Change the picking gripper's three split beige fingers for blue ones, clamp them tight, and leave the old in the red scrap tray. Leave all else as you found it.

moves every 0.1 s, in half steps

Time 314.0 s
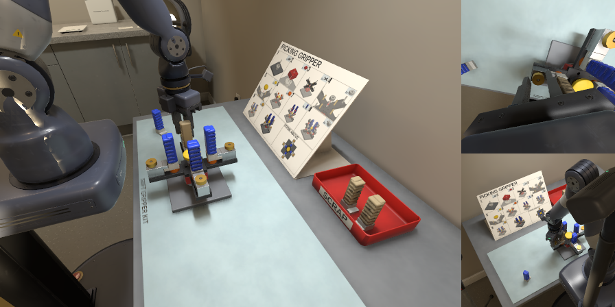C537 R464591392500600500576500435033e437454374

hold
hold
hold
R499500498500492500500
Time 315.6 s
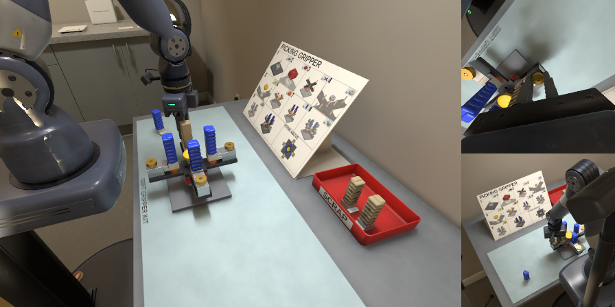C537 R464591392500600500498500600024e437454373

R499500498499392498500
R499500498499392498500
R499500498500392500500
R499500498498392501500
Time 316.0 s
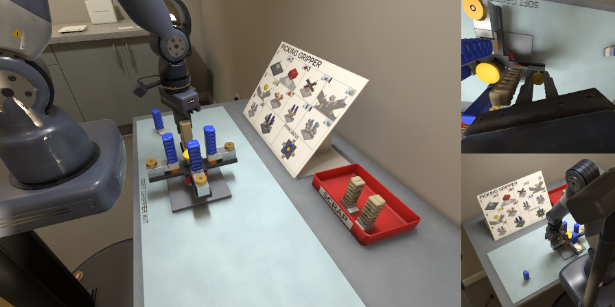C537 R464591392500600501433500574024e437454373

R499500498497392499500
R499500498499390498500
R499500498499392498500
R499500498499390498500
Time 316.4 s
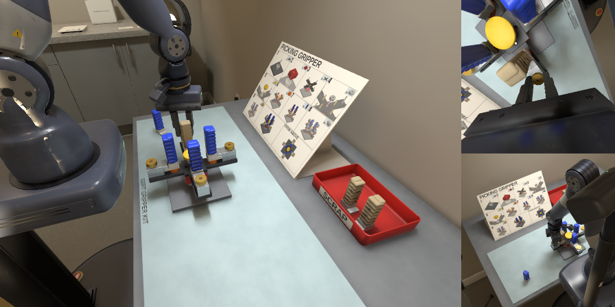C537 R464591392500600500400500491023e437454373

R499500498499392498500
R499500498499390498500
R499500498499392498500
R499500498499392498500
